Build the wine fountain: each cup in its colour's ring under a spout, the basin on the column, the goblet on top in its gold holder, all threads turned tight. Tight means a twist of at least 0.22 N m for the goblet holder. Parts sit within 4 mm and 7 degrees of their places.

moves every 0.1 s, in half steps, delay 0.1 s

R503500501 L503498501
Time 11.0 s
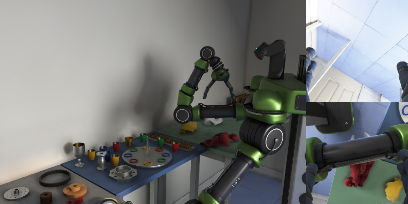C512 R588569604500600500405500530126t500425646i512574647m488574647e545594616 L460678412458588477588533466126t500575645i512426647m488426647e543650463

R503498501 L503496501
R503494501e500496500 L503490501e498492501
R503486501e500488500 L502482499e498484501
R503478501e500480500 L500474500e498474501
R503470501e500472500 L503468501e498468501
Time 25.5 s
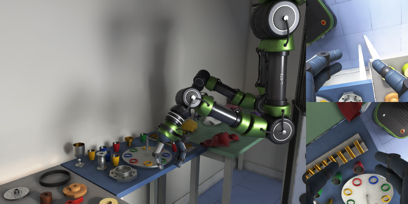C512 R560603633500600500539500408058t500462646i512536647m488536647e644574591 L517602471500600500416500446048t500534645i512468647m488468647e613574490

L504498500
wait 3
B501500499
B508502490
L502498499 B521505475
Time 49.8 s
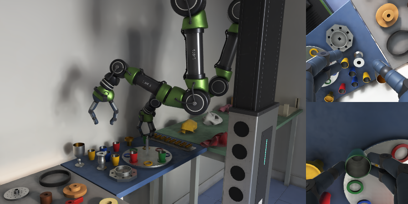C512 R489634632502600500585498447031t500476645i512524646m488524647e585554607 L449584537500600500401500484048t500534645i512468647m488468647e546556517

R435504418499478501500t500510498
R463508438499484501500
R481510460499490501500
R493508479
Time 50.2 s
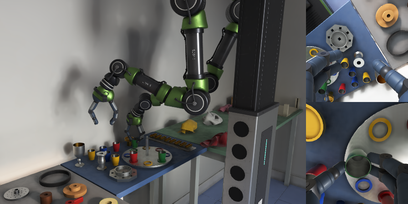C512 R476635618502600500591498460031t500476645i512524646m488524647e573550606 L449584537500600500401500484048t500534645i512468647m488468647e546556517

hold
R501500499
hold
hold
hold
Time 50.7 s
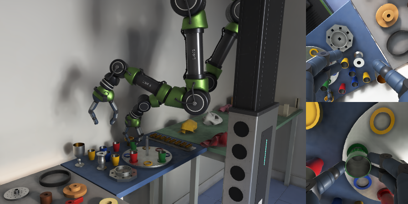C512 R475636615502600499592498461031t500476645i512524646m488524647e571550605 L450584537500600500401500484048t500534645i512468647m488468647e546556517

hold
R504498502
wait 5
R503500500
R503504500
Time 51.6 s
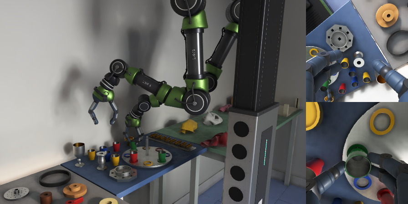C512 R475636615502600499592498461031t500476645i512524646m488524647e571550605 L450584537500600500401500484048t500534645i512468647m488468647e546556517

R503508500
R503510500
R503510500
hold
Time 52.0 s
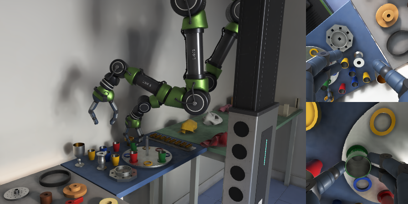C512 R475637615502600499592498461031t500476645i512524646m488524647e571549605 L450584537500600500401500484048t500534645i512468647m488468647e546556517

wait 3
Rt500506499i500495499m500495499
Rt500501500i500499500m500499500
R501498499t500499500i500501500m500501500
Rt500498500i500503500m500503500
Rt500497500i500504500m500504500
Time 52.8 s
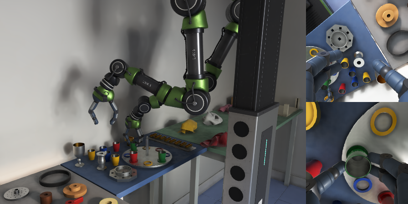C512 R475638615502600499592498461032t500475646i512525647m488524647e570549605 L450584537500600500401500484048t500534645i512468647m488468647e546556517

Rt500493500i500506500m500506500
hold
Ri500503500
hold
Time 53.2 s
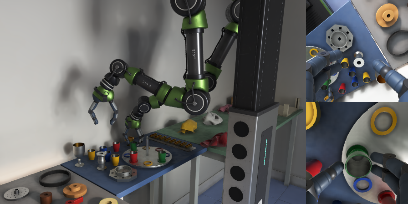C512 R475638615502600499592498461042t500470646i512530647m488529647e570549605 L449584537500600500401500484048t500534645i512468647m488468647e546556517

R503488500 L505498514500502500500
R504472502 L508500537500504500500
R505442511500502500500 L511508572500510500500
R509414524500508500500 L516520606500516500500
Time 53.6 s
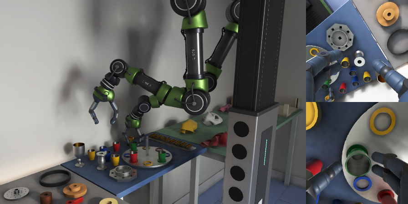C512 R475636615502600499592498461047t500467646i512531647m488531647e571550605 L450584539500600500401500485048t500534645i512468647m488468647e545556516

R529400550500518500500 L520544628500520500500
R551400576501528499500 L521570632500522500500
R578416599500538497500 L519600618501518501500
R597432612500546497500 L516624598501516501500
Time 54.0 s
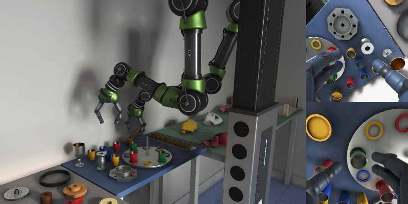C512 R479621623502600499588498453047t500467646i512531647m488531647e578552606 L452591559500600499400500495048t500534645i512468647m488468647e541556516

R612450614500550497500 L513642571
R622460610501552499500 L510648548503508500500
R631468605501554499500 L508640528
R638474598501558499500 L505622514503504500500
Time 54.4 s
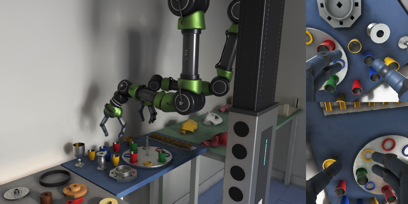C512 R496611642502600498572497431047t500467646i512531647m488531647e591555608 L454614573500600499400500503048t500534645i512468647m488468647e538557517

R644478590501560499500 L503592506
R648480580503560500500 L503564500
R650480570503560500500 L501538499
R651480560503560500500
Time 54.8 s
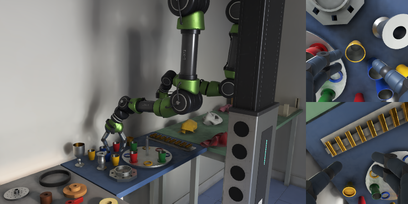C512 R520606658501600498544497410047t500467646i512531647m488531647e604557605 L455632576500600500400500504048t500534645i512468647m488468647e536557519

R640482546503556500500
R622486532504550499500
R594490520504538499500
R568492513504528499500
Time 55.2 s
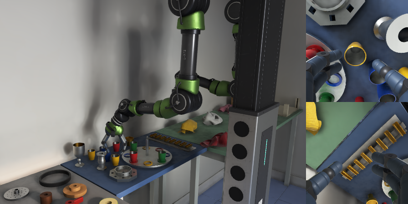C512 R542603666500600498515498401047t500467646i512531647m488531647e614556598 L455634575500600500400500504048t500534645i512468647m488468647e535557519

R542496507503516500500
R521498502501508499500
hold
hold
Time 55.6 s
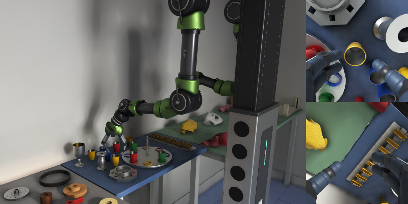C512 R553602669499600500500500400047t500467646i512531647m488531647e617556594 L454634575500600500400500504048t500534645i512468647m488468647e535557519

hold
hold
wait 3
R500500497 L504514496
L506528494t500496500i500505500m500505500
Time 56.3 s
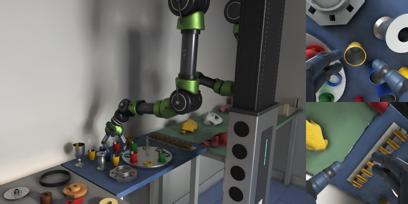C512 R553602669500600500499500400047t500467646i512531647m488531647e617556594 L454634575500600500400500504048t500534645i512468647m488468647e535557519

L506534494t500495500
R501498499 L503530497t500495500i500505500m500505500
L501520499t500495500i500505500m500505500
Lt500495500i500505500m500505500
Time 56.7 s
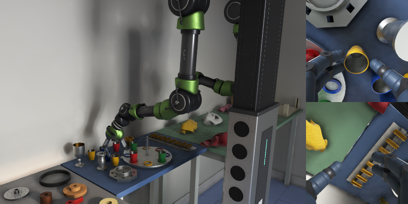C512 R553602669500600500499500400047t500467646i512531647m488531647e617556594 L455640575500600500400500504039t500529645i512473647m488473647e535557520

Lt500495500i500505500m500505500
Lt500499500i500505500m500506500
Lt500497499i500502499m500502499
L501498499t500493498i500504498m500504498
L501484499499502499500t500489497i500506498m500506498
L504464504499504499500i500507498m500507498
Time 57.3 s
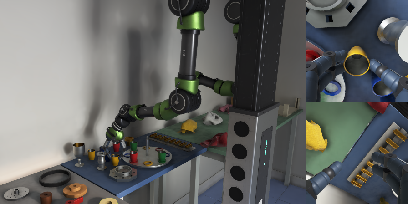C512 R553602669500600500499500400047t500467646i512531647m488531647e617556594 L455641575500600500400500504032t500526645i512477647m488476647e534557520

L517434520500510500500m500508498
L533414540500516500500i500508498
L556414571500526500500
L576430594499534499500
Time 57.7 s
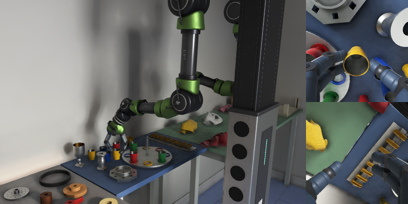C512 R553602669500600500499500400047t500467646i512531647m488531647e617556594 L456634577500600500400500508031t500525645i512477646m488476647e536557518

L588452612499538499500
L593472621500542497500
L596490624500542497500
L598506622499542496500
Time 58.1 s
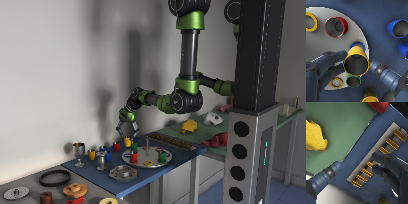C512 R553602669500600500499500400047t500467646i512531647m488531647e617556594 L469622593500600499404500527031t500525645i512477646m488476646e535557519

L592524617500540497500
L584542608500538497500
L565554582500530497500
L545560556500522497500
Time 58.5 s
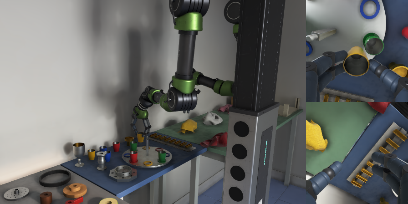C512 R553602669500600500499500400047t500467646i512531647m488531647e617556594 L485624614501600498413502550031t500525645i512477646m488476646e531556528

L525554529
L511542512501506499500
L504524502
L501510499503502500500
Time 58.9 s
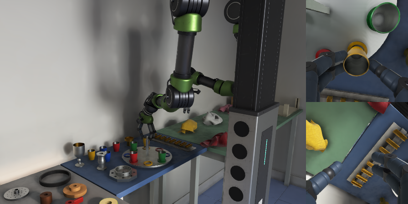C512 R553602669500600500499500400047t500467646i512531647m488531647e617556594 L493634624502600497420503560031t500525645i512477646m488476646e530555535

hold
hold
L500498497
hold
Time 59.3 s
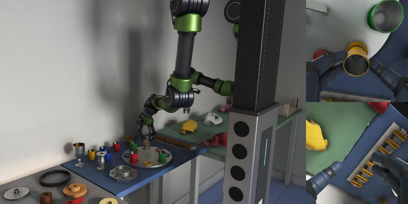C512 R553602669500600500499500400047t500467646i512531647m488531647e617556594 L493636624502600498421503561031t500525645i512477646m488476646e530555535

hold
L500500500
L500506500
L500510500
L501512499
L501510499
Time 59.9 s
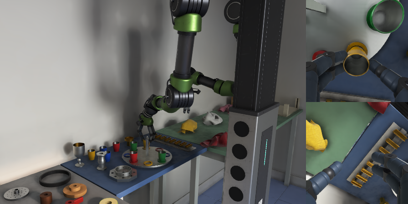C512 R553602669500600500499500400047t500467646i512531647m488531647e617556594 L493636624502600498421503561031t500525645i512477646m488476646e530555535

hold
hold
hold
Lt500495499i500504499m500504499
Lt500499500i500501500m500501500
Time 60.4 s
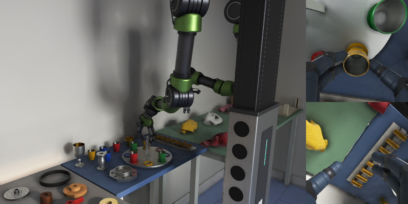C512 R553602669500600500499500400047t500467646i512531647m488531647e617556594 L493638624502600498421503561031t500525645i512476646m488476647e530555536

L499498499t500501500i500499500m500499500
Lt500503500i500497500m500497500
Lt500504500i500496500m500496500
L501498499t500506500i500494500m500494500
Li500495500
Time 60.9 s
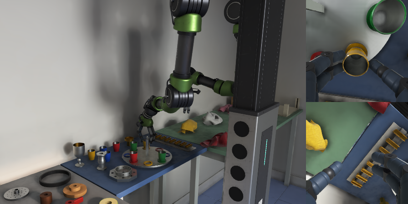C512 R553602669500600500499500400047t500467646i512531647m488531647e617556594 L492638624502600498421503561037t500528645i512474647m488473647e530555536

hold
Lt500502500i500498500m500498500
L500486497i500498500m500498500
L497472497
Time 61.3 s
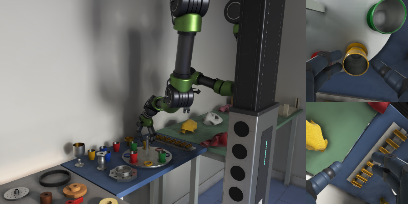C512 R553602669500600500499500400047t500467646i512531647m488531647e617556594 L493638624502600498421503561047t500532645i512469647m488469647e530555536

L472458485504492502500t500501500
L438454470510484504500
L399458455514476506500
L371464449515470507500
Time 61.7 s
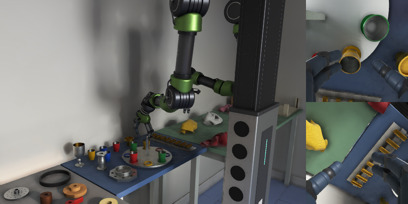C512 R553602669500600500499500400047t500467646i512531647m488531647e617556594 L486631622501600502418500557048t500533645i512468647m488468647e530556533

L353480444510466507500
L346494446504466504500
L347510447499466501500
L353522447494468500500
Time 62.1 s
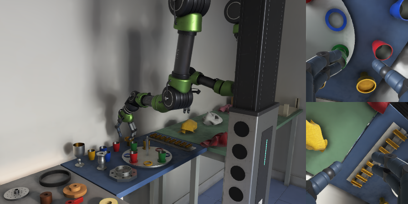C512 R553602669500600500499500400047t500467646i512531647m488531647e617556594 L461628613497600507408495539049t500533645i512468647m488468647e527556531

L371526452492474497500
L392526459490480496500
L424522470493486496500
L452516479494490497500
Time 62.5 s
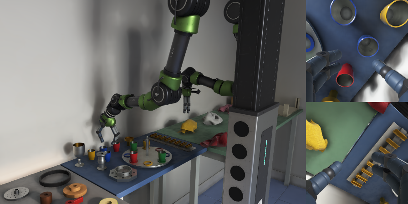C512 R553602669500600500499500400047t500467646i512531647m488531647e617556594 L441632606499600503404498526049t500533645i512468647m488468647e516553539

L475508488496494498500
hold
hold
hold
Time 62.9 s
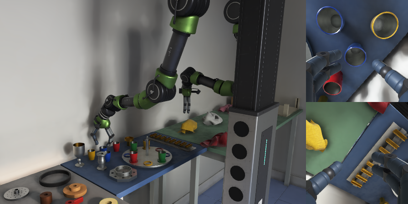C512 R553602669500600500499500400047t500467646i512531647m488531647e618556594 L434634603500600500402500522049t500533645i512468647m488468647e511551543

L503514497
L504528496t500496500i500504500m500504500
L504536496t500495500i500505500m500505500
L503532497i500505500m500505500
L501520499t500495500i500505500m500505500
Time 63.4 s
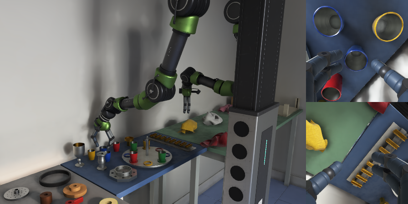C512 R553602669500600500499500400047t500467646i512531647m488531647e618556594 L434637603500600500402500522045t500532645i512469647m488469647e510550543

Lt500495500i500505500m500505500
Lt500495500i500505500m500505500
Lt500501500i500505500m500502500
Lt500498499i500501499m500502499
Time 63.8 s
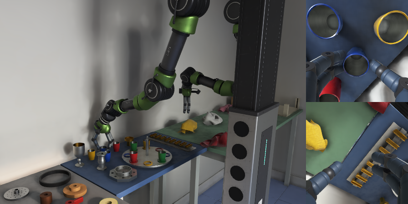C512 R553602669500600500499500400047t500467646i512531647m488531647e618556594 L435641603500600500402500522034t500526645i512475647m488474647e509550544

L503496500t500494499i500503499m500505499
L503484500t500491498i500503499
L507466504500504500500i500504499m500505499
L531438520500510500500i500505499m500506498
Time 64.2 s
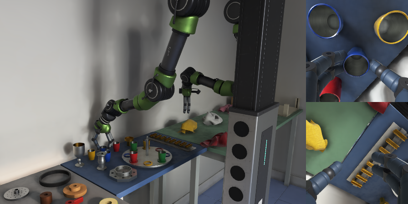C512 R553602669500600500499500400047t500467646i512531647m488531647e618556594 L435640603500600500402500522032t500525645i512476646m488475647e509550544

L560418540500516500500m500507498
L602418552500522500500
L632432554500528500500t500493498i500506498
L655452546499534499500t500492498i500507498m500508498
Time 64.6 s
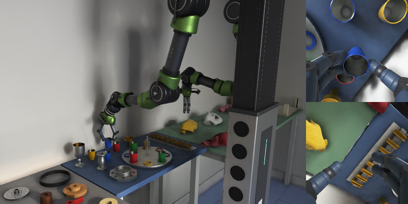C512 R553602669500600500499500400047t500467646i512531647m488531647e618556594 L441630607500600500404500528032t500525645i512476647m488475647e516553540

L666466535499538499500t500491497i500508498
L672480518499540499500i500507498
L675490501499540499500
L676502484499540499500m500509498
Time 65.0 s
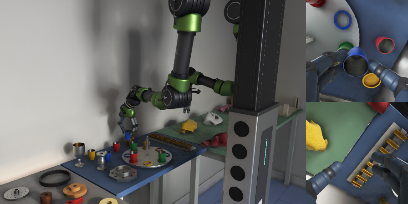C512 R553602669500600500499500400047t500467646i512531647m488531647e617556594 L471622615499600499413500549031t500524645i512476646m488475647e528556532

L673512470500538497500
L665524453499536496500
L651536441499534496500
L623550438500530497500
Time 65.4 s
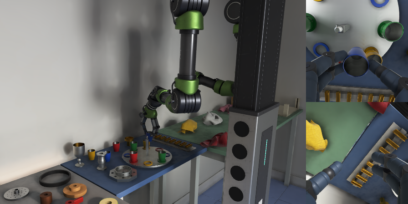C512 R553602669500600500499500400047t500467646i512531647m488531647e617556594 L501623611499600498427501568031t500524645i512476646m488476647e535557517

L593558441500522497500
L558558456500516497500
L530548474
L512530489
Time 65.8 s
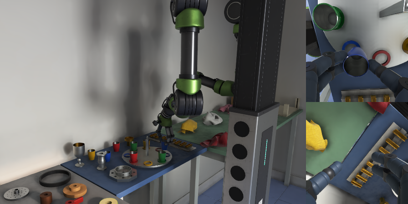C512 R553602669500600500499500400047t500467646i512531647m488531647e617556594 L519632602500600498438502578031t500524645i512476646m488476647e536556506

L504514496
hold
hold
hold
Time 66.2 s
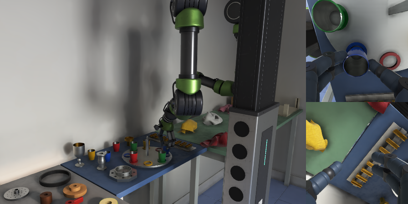C512 R553602669500600500499500400047t500467646i512531647m488531647e617556594 L520636601501600498439502579031t500524645i512476646m488476647e535555505

hold
L501500499
L501504499
L501508499
L501510499
L501512499
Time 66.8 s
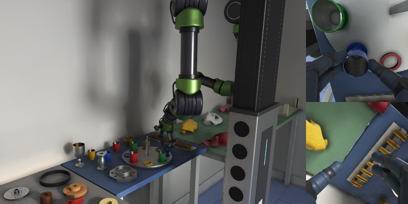C512 R553602669500600500499500400047t500467646i512531647m488531647e617556594 L520637600501600498439502579031t500524645i512476646m488476647e535556505

L503510497
hold
hold
hold
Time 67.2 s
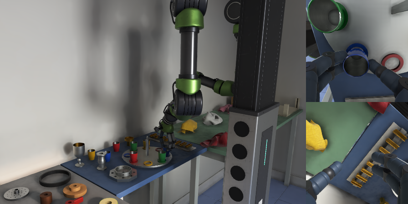C512 R553602669500600500499500400047t500467646i512531647m488531647e617556594 L520638600501600498439502579031t500524645i512476646m488476647e535556506

L501500499t500496499i500504499m500504499
Lt500499500i500500501m500500501
L501498499t500501500i500498500m500498500
Lt500502500i500497500m500497500
Lt500504500i500496499m500496499
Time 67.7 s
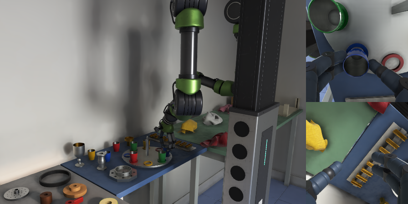C512 R553602669500600500499500400047t500467646i512531647m488531647e617556594 L520638600501600498439502579034t500526645i512475647m488474647e535556506

Lt500506500i500494500m500495500
Lm500496500
Li500497500
L500484500t500502501i500498500m500498500
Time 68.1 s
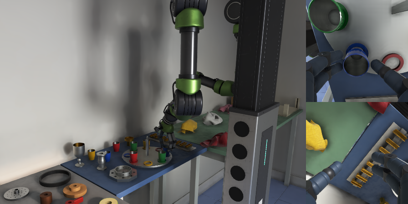C512 R553602669500600500499500400047t500467646i512531647m488531647e617556594 L520638600501600498439502579044t500531645i512470646m488470647e535556506

L496466501
L474452516500492500500t500501500
L447448537501482501500i500499500
L408456557501470501500
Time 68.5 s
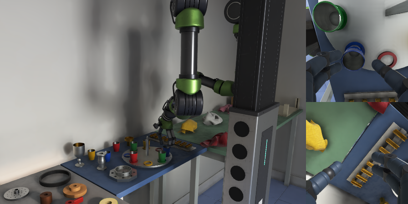C512 R553602669500600500499500400047t500467646i512531647m488531647e617556594 L518633602501600498437502578048t500533645i512468646m488468647e536556505

L378468567501462501500
L356480566501458501500
L344488560500456503500
L340496550500456503500
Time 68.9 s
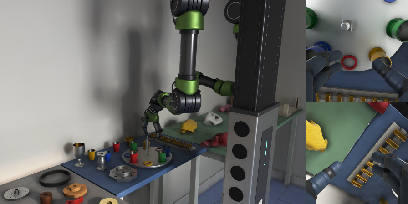C512 R553602669500600500499500400047t500467646i512531647m488531647e617556594 L501628612501600499424502564048t500533645i512468646m488468647e535557519

L338500542500456503500
L338508530501458501500
L343514521503458503500
L363522510503464503500
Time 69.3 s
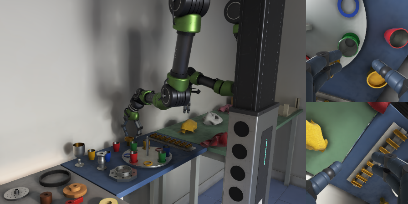C512 R553602669500600500499500400047t500467646i512531647m488531647e617556594 L472628620501600499409502542048t500533645i512468646m488468647e526555537

L392526500500472503500
L429526496500480503500
L462524495500488503500
L486516497
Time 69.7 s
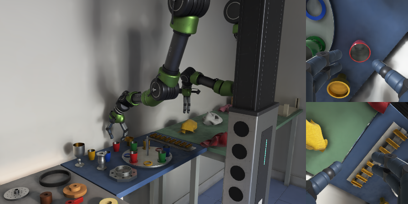C512 R553602669500600500499500400047t500467646i512531647m488531647e618556594 L451633621501600500403501524048t500533645i512468646m488468647e515550549

L497508497501498501500
hold
hold
L503514494
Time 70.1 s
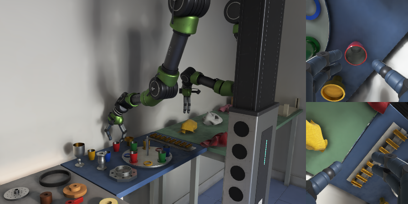C512 R553602669500600500499500400047t500467646i512531647m488531647e618556594 L450634621500600500403500522048t500533645i512468646m488468647e514549550

L503528492t500496500i500504500m500505500
L503534492i500505500
L500530494t500496500m500505500
L502520496t500496500i500505500m500505500
